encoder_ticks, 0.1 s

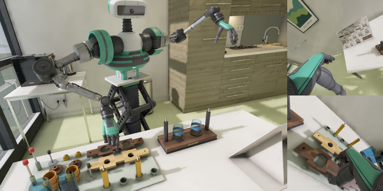R joints -14 78 -30 126 5 -56 91, 333 -326 780, -1 0 -100, 94 -34 -1, 33, tips 15 14 124, 15 80 126, 6 43 74, -10 40 66, -22 39 60. L joints 88 98 -56 103 93 -81 6, 410 489 1205, 0 0 -100, -100 1 0, 96, tips 15 12 123, 21 -106 124, 4 -106 125, -13 -107 122, -28 -104 102. Torso joints 306. Base. Camera 952 -597 1309, -74 55 -38, 62 79 -5
1890,2931,1706,3487,2110,1416,3083,33,15,14,124,15,80,126,6,43,74,-10,40,66,-22,39,60,3051,3157,1412,3219,3111,1125,2120,96,15,12,123,21,-106,124,4,-106,125,-13,-107,122,-28,-104,102,306,0,0,2048

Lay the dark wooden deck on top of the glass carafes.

1892,2914,1701,3473,2099,1421,3077,32,15,14,124,15,80,126,6,44,73,-10,40,65,-21,39,59,3051,3158,1412,3219,3112,1125,2120,96,15,12,123,21,-106,124,4,-106,125,-13,-107,122,-28,-104,102,306,0,0,2048
